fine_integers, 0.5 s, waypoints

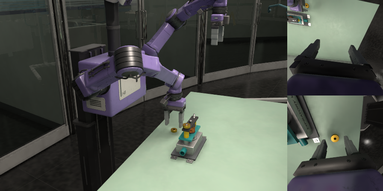R 362 -9 46, 0 0 -100, -100 -4 0, 56. L 475 242 393, 0 0 -100, 0 100 0, 94. Base. Camera 793 -1079 609, -45 82 -35, 88 47 -3
36236,-876,4649,-22605,21811,-8,5609,47513,24165,39288,-7,31414,-4,9400,0,0,0

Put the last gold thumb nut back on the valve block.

36186,-817,1609,-22606,21776,-2,4609,47497,24169,39288,-6,31414,-8,9400,-3,0,-4
